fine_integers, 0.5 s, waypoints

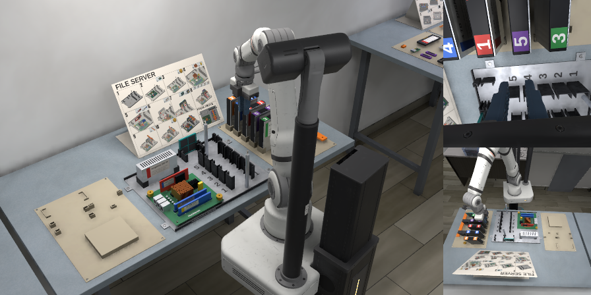R 487 -264 181, 0 1 -100, -99 12 0, 20. Base. Camera -610 945 1208, 57 -57 -59, -71 -70 -1
48725,-26363,18104,-20762,23485,65,2034,0,0,0

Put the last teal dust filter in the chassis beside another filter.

37086,-41239,15899,-20797,23534,65,2034,4,0,0
